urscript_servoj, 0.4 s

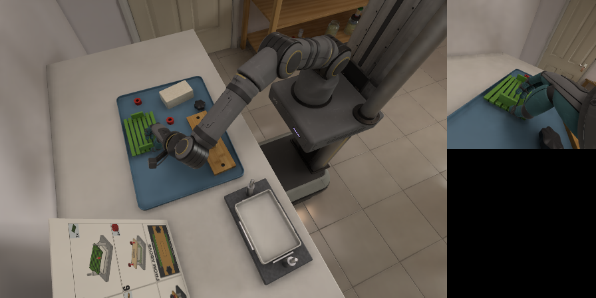R joints -12 56 12 61 107 -77 -36, 653 18 47, 45 -26 -85, -3 -96 28, 25, tips 13 20 105, 20 58 106, 5 57 105. Torso joints 505. Base. Camera 598 447 674, -19 -45 -87, -92 38 1
servoj([-0.2069, 0.9828, 0.2076, 1.0729, 1.8710, -1.3359, -0.6210])
rq_move(175)
set_thumb([0.013, 0.020, 0.105])
set_index([0.020, 0.058, 0.106])
set_middle([0.005, 0.057, 0.105])
set_torso([0.505])
set_base([0.000, 0.000, 0.0000])

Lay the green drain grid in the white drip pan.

servoj([-0.2033, 1.0149, 0.2035, 1.0457, 1.8631, -1.3230, -0.6190])
rq_move(212)
set_thumb([0.013, 0.026, 0.104])
set_index([0.020, 0.052, 0.105])
set_middle([0.005, 0.051, 0.106])
set_base([0.000, 0.000, 0.0007])
